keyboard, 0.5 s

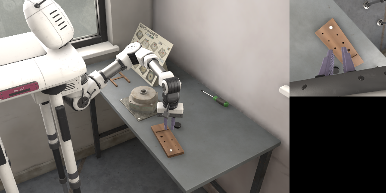R 106 932 1094, 0 100 1, -100 0 6, 19. Base. Camera 1065, 0 57 82, 100 0 0

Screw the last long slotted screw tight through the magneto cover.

> d8 f55 s32 e2
